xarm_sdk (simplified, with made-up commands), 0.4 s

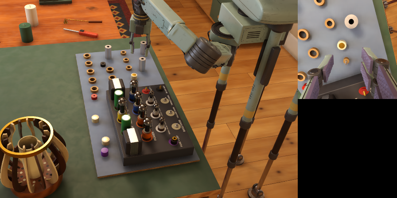R 567 -84 156, 1 1 -100, -93 36 0, 47. Base. Camera 881 1125 952, -22 -73 -65, -97 24 6
arm.set_servo_cartesian([566.9, -84.2, 156.0, -179.8, 0.5, -111.2])
arm.set_gripper_position(333)
base.move(0.0, 0.0, 0.0)

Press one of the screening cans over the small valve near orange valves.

arm.set_servo_cartesian([538.7, -135.8, 118.3, -179.8, 0.0, -111.2])
base.move(-0.2, -0.1, 0.0)
